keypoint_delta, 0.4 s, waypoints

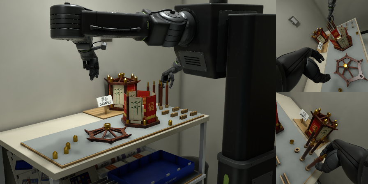R 164 370 1803, -5 99 -13, -91 0 41, 15, tips 13 20 104, 13 58 105, 5 36 63, -8 33 55, -18 33 50. L -181 223 1292, 0 100 0, -9 0 -100, 43, tips 12 -11 104, 20 -67 105, 6 -67 105, -8 -34 55, -18 -33 50. Base. Camera 507, 0 22 98, 100 0 0

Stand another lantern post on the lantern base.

R500500500490500505510500496t500508501i500492500m500500500r500500499l501499498 L500500500500500504499500495t500500500i500500500r500501500l500500501 B500500500
